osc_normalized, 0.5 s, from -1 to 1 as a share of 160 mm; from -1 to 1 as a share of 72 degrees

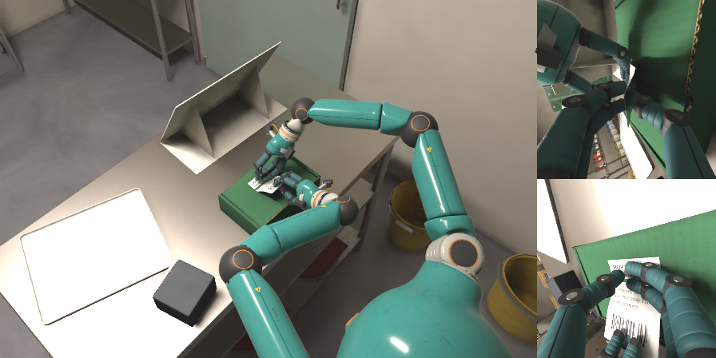R 635 -148 92, 13 56 -82, -16 -80 -57, 0, tips 0 -11 145, 12 6 145, -12 6 145. L 561 -150 117, 91 -1 -41, -41 12 -91, 0, tips 0 7 145, 12 -7 146, -12 -5 146. Base. Camera 30 428 1158, 43 -43 -79, -71 -71 0

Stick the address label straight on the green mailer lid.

[-0.004, -0.002, -0.003, 0.000, 0.000, 0.000, 0.72, 0.000, 0.000, 0.000, 0.000, 0.026, 0.007, 0.000, 0.019, 0.006, 0.000, 0.000, 0.000, 0.000, 0.000, 0.000, 0.76, 0.000, 0.097, 0.005, 0.000, -0.082, 0.008, 0.000, -0.094, 0.007, 0.000, 0.000, 0.000]
